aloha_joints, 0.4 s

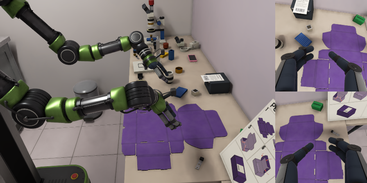R joints 2 27 74 46 -74 71, 760 -156 931, 58 5 -81, 3 -100 -4, 39, tips 0 -29 145, 12 28 147, -12 28 147. L joints 4 29 72 48 -75 69, 767 181 931, 59 -5 -81, -3 -100 4, 39, tips 0 29 145, 12 -27 147, -12 -27 147. Torso joints 655. Base. Camera 647 -809 1482, -2 85 -53, 100 -2 -8
[0.076, 0.500, 1.254, 0.831, -1.303, 1.200, 0.31, 0.000, 0.029, 0.145, 0.012, -0.027, 0.147, -0.012, -0.027, 0.147, 0.030, 0.478, 1.289, 0.806, -1.283, 1.247, 0.31, 0.000, -0.029, 0.145, 0.012, 0.028, 0.147, -0.012, 0.028, 0.147, 0.655, 0.000, 0.000, 0.000]

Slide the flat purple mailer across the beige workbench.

[0.078, 0.500, 1.248, 0.832, -1.301, 1.195, 0.31, 0.000, 0.029, 0.145, 0.012, -0.028, 0.147, -0.012, -0.028, 0.147, 0.029, 0.479, 1.281, 0.808, -1.277, 1.242, 0.32, 0.000, -0.029, 0.145, 0.012, 0.027, 0.147, -0.012, 0.027, 0.147, 0.610, 0.000, 0.000, 0.000]
